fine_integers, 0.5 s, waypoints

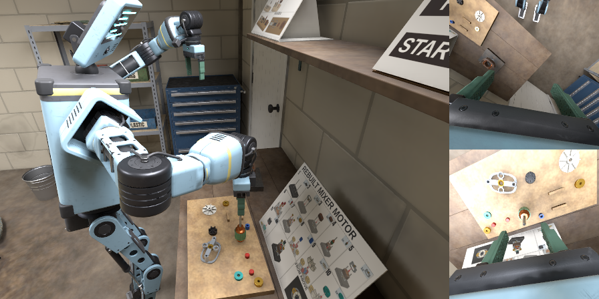R 311 -493 1010, 0 0 -100, 53 85 0, 63. L 432 11 1317, 0 0 -100, 0 100 0, 110. Base. Camera -54 -992 1547, 46 74 -48, 84 -54 -2
31111,-49280,100969,-8616,-30196,53,6342,43182,1105,131684,3,-31391,-3,11000,0,0,0

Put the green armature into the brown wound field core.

31111,-49280,98469,-8629,-30092,-63,1733,43074,1181,131733,13,-31413,11,11000,-36,-20,-5
